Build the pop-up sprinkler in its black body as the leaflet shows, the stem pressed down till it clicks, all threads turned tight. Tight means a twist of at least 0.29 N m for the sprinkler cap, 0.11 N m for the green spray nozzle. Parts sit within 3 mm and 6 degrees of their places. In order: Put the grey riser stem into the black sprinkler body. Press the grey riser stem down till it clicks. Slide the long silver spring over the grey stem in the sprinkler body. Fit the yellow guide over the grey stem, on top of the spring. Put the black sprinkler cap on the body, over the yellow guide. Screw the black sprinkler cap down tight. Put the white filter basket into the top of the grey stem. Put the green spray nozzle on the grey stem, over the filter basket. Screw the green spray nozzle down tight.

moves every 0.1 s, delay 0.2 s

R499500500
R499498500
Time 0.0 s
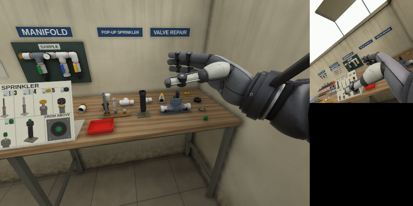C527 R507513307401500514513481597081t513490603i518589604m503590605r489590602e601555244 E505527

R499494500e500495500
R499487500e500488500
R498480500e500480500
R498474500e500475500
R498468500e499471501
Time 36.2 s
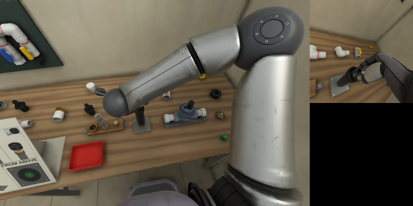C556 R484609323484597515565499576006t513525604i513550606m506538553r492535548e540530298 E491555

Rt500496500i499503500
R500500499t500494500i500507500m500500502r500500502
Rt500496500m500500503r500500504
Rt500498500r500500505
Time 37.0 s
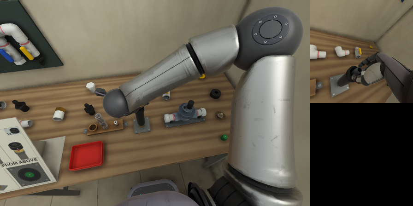C556 R484610323484597515565499576017t513519605i513560606m505537559r492534554e540530299 E491555

R487469496503496504500
R475469492505492508500t500497500i500503500
R459480488507488512500t500497500i500503500
R447494486508485514500t500497500
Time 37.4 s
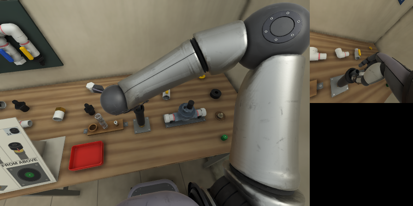C556 R482603322481597516564499577019t513517605i513561606m506537562r492534555e542527296 E491555

R441509486509484516500t500496500i500503500
R439521486509483516500
R444531489509483517500t500496500i499504500e463522514
R450538492508484516500
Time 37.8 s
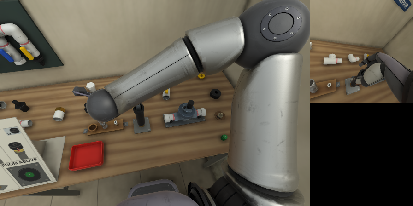C556 R465601319464591521551501586025t512514605i513565606m506537562r492534555e533528297 E491555

R461541496506488512500i500502500
R473539499
R484528501
hold
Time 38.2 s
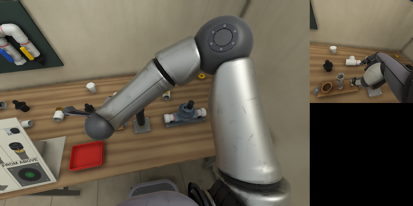C556 R450613317448583521537500593029t512511605i512568606m506537562r492534555e523537301 E491555

hold
hold
hold
hold
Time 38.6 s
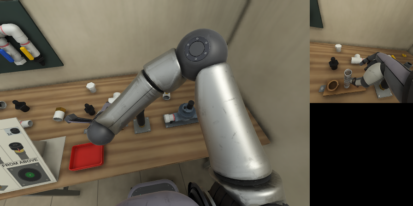C556 R447618317446581521535500594030t512510605i513568606m506537562r492534555e520539302 E491555

R495506501t500504500i500497500
R490512502t501508499i501493499m500500498r500501498
R486517503t500502500i500499500m499500500r500500501
R485518504t500506499i500495499m500500499r500500499
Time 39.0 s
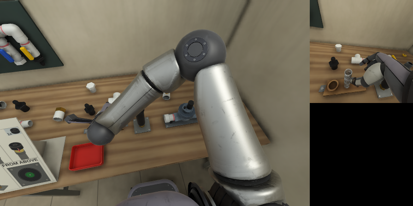C556 R446619318446581521535500594025t513514604i513565606m506537562r492534555e518540302 E491555

R486517504t500501500i500499500m500500501r500500501
R489515503t500503500i500495500
R492510502i500498500
R496506501t500503500i500496500
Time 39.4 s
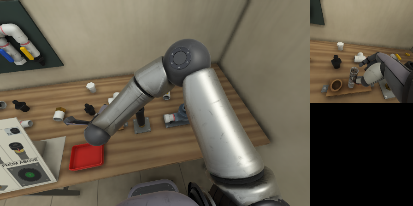C556 R442625319446582521535500594020t513517604i513562605m505537562r492534555e514545303 E491555

Rt500504500i500495500
hold
Rt500503500i500495500
Rt499500500i500499500
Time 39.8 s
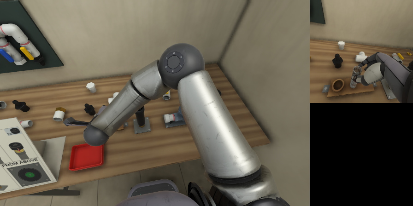C556 R440627320446581521535500594014t513521604i513557606m505537562r492534555e513546303 E491555

Rt500504499i500495498m500500499r500500499
Rt501508498i501492497m500500497r500500497
hold
Rt501508499i501493499m500500497
Rm500500497r500500498
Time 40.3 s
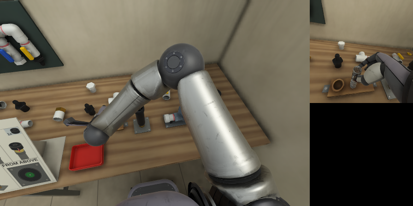C556 R441627320446581521535500594012t513521604i513555605m505537560r492534553e513546303 E491555

Rt500505499i500496499r500500498
R499498499t500503499i500497499m500500497r500500498
R499488499m500500499r500501498
R500476499r500501499
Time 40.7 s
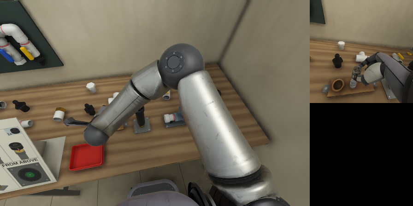C556 R440627320446581521535500594012t513521604i513555605m506537557r492534551e513546303 E491555

R506462498500503500500
R512453496500507500500
R523447493500511500500
R533446491500514500500
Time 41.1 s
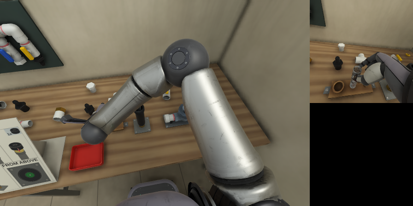C556 R441619319446581522537500593013t513521604i513556605m506537556r492535550e516540301 E491555

R541447489500515500500
R547450488500516500500
R551454488500516500500t500505499i501495499
R553457488500516499500t500506499i501494499m500500499
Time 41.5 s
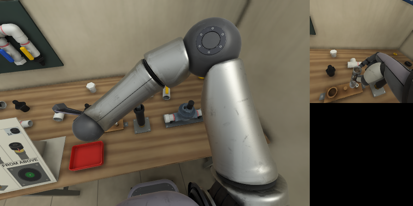C556 R451603317450581529550500587013t513521604i513556605m506537556r492535550e526530297 E491555

R555459489501516499500t500507499i501493499r500500499e546481484
R557461490501516499500t500508498i501492498m500500498r500501498
R559463494500516500500
R557467499500516500500t501509498i501491498m500501498
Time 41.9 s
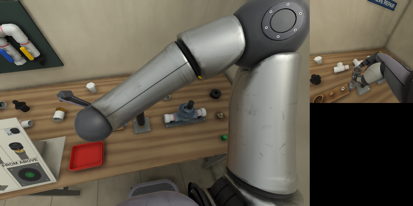C556 R468589314456581538564500577012t512522604i513555605m506537555r492535549e541523292 E491555

R544477509500514500500r500500499
R527489518500512499500
R512497518
hold
